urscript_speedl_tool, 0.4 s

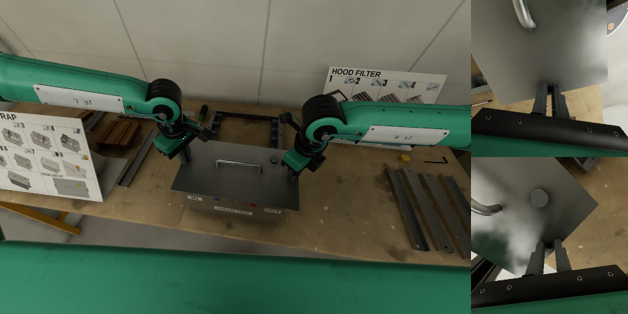R 169 456 276, 0 100 0, 77 0 64, 18. L -151 457 331, 0 100 -1, -57 -1 -82, 9. Base. Head 3 53. Camera 637, 0 80 59, 100 0 0

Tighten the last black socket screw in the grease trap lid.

speedl(in_tool([0.002, -0.001, 0.000, 0.00, 0.01, 2.07]), a=5) # right
rq_move(255) # right
speedl(in_tool([0.000, 0.001, 0.000, 0.01, -0.01, 2.07]), a=5) # left
rq_move(255) # left
set_base([0.000, 0.000, 0.000])
set_head([0.00, 0.00])
